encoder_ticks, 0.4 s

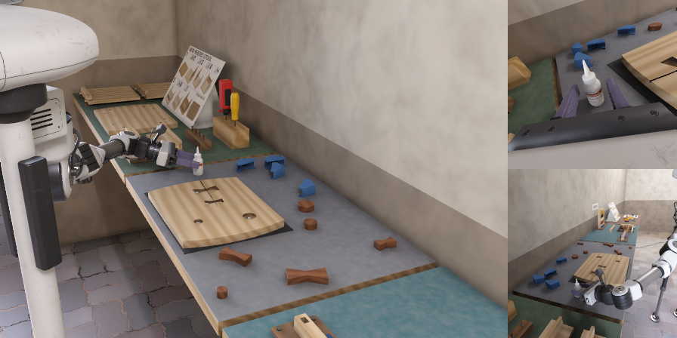R joints -47 70 69 27 43 70 94, 950 231 895, 62 -72 -30, -76 -65 -1, 50. Torso joints 666. Base. Camera -303 -833 1535, 77 51 -38, 56 -83 2
1508,2841,2829,2354,2537,2843,3115,50,666,0,0,2048

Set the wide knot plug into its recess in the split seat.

1364,2919,2937,2613,2568,2776,2916,60,665,0,0,2048
